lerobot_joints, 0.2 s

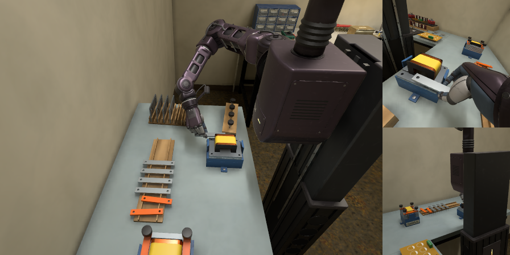R joints 84 65 -122 120 124 -47 -54, 254 -150 84, -46 4 -88, 2 100 4, 7, tips 13 25 104, 13 53 105, 5 38 52, -8 35 47, -18 35 43. Torso joints 744. Base. Camera 279 477 662, 4 -75 -66, -100 -6 1
{"j1.pos": 84.0, "j2.pos": 65.5, "j3.pos": -122.0, "j4.pos": 120.0, "j5.pos": 123.9, "j6.pos": -47.3, "j7.pos": -54.5, "grip.pos": 9, "thumb_x.pos": 12.8, "thumb_y.pos": 25.3, "thumb_z.pos": 104.2, "index_x.pos": 13.0, "index_y.pos": 52.7, "index_z.pos": 104.9, "middle_x.pos": 5.5, "middle_y.pos": 37.9, "middle_z.pos": 52.4, "ring_x.pos": -8.0, "ring_y.pos": 35.3, "ring_z.pos": 47.2, "little_x.pos": -18.3, "little_y.pos": 35.4, "little_z.pos": 42.9, "t1.pos": 744.0, "forward.pos": 0.0, "left.pos": 0.0, "turn_left.pos": 0.0}

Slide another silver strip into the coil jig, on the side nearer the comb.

{"j1.pos": 83.6, "j2.pos": 63.0, "j3.pos": -124.8, "j4.pos": 118.4, "j5.pos": 124.9, "j6.pos": -44.6, "j7.pos": -56.1, "grip.pos": 0, "thumb_x.pos": 14.2, "thumb_y.pos": 37.8, "thumb_z.pos": 100.7, "index_x.pos": 14.6, "index_y.pos": 41.2, "index_z.pos": 101.1, "middle_x.pos": 5.5, "middle_y.pos": 37.5, "middle_z.pos": 53.2, "ring_x.pos": -8.0, "ring_y.pos": 35.3, "ring_z.pos": 47.0, "little_x.pos": -18.0, "little_y.pos": 34.9, "little_z.pos": 42.9, "t1.pos": 744.0, "forward.pos": -0.1, "left.pos": 0.0, "turn_left.pos": 0.0}
